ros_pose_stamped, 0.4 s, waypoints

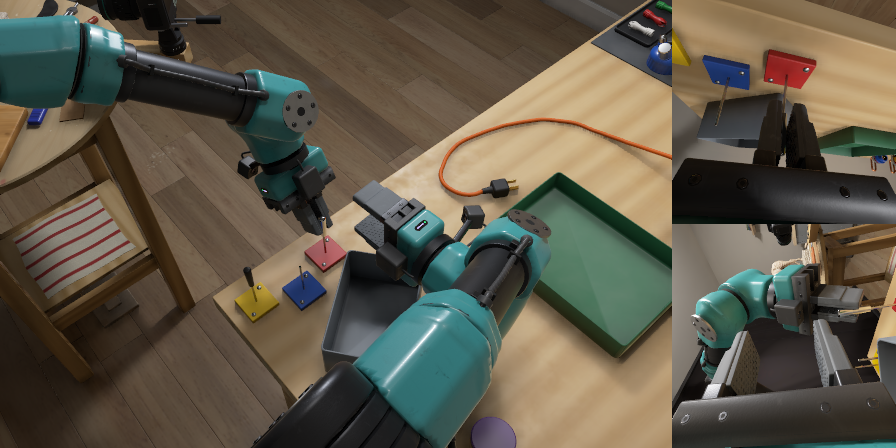R 719 4 159, 0 100 0, 0 0 -100, 54. L 697 96 71, -1 -50 -86, 100 0 -1, 9. Camera 362 -369 810, 38 47 -79, 73 -68 -6
right_pose: {position: {x: 0.7190, y: 0.0036, z: 0.1587}, orientation: {x: -0.708, y: 0.001, z: 0.001, w: 0.706}}
right_gripper: {position: 0.0535}
left_pose: {position: {x: 0.6972, y: 0.0956, z: 0.0705}, orientation: {x: 0.682, y: 0.683, z: -0.187, w: 0.182}}
left_gripper: {position: 0.0089}

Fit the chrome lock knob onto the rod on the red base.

right_pose: {position: {x: 0.7190, y: 0.0035, z: 0.1589}, orientation: {x: -0.709, y: 0.001, z: 0.001, w: 0.706}}
left_pose: {position: {x: 0.6973, y: 0.0991, z: 0.0730}, orientation: {x: 0.683, y: 0.683, z: -0.187, w: 0.182}}
left_gripper: {position: 0.0299}
